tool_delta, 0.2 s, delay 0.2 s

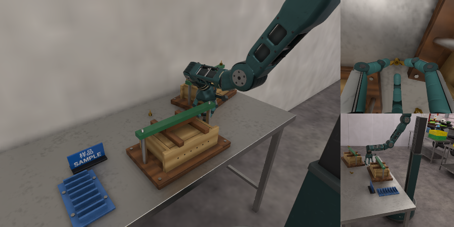R 155 531 875, 0 100 0, -92 0 -39, 39, tips 0 -28 152, 24 14 152, -24 14 152. Base. Camera 573, -1 51 86, 100 2 0

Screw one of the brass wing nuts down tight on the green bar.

R500500526500500500502t500499500i502501500m499501500 B500500500
